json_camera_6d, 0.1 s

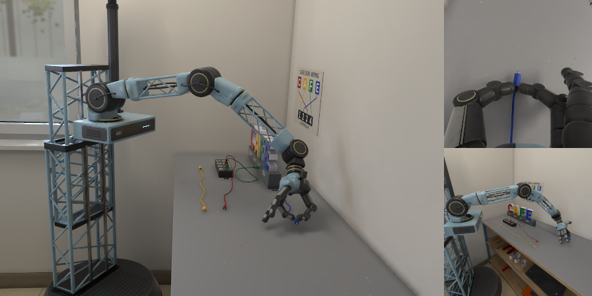R 262 255 1475, -9 85 -51, -98 -16 -9, 6, tips 0 -18 159, 30 94 177, 0 11 161, -30 102 174. Base. Camera 630, 4 -97 -24
{"arm": {"position": [0.262, 0.255, 1.475], "rotation": [0.158, -0.496, -0.854, -0.984, -0.155, -0.092], "gripper": 0.006, "thumb": [0.000, -0.018, 0.159], "index": [0.030, 0.094, 0.177], "middle": [0.000, 0.011, 0.161], "ring": [-0.030, 0.102, 0.174]}, "base": [0.000, 0.000, 0.000]}

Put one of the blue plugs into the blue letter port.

{"arm": {"position": [0.243, 0.252, 1.433], "rotation": [0.180, -0.489, -0.853, -0.981, -0.153, -0.119], "gripper": 0.000, "thumb": [0.000, -0.010, 0.154], "index": [0.030, 0.093, 0.177], "middle": [0.000, -0.002, 0.153], "ring": [-0.030, 0.101, 0.174]}, "base": [0.000, 0.000, 0.000]}
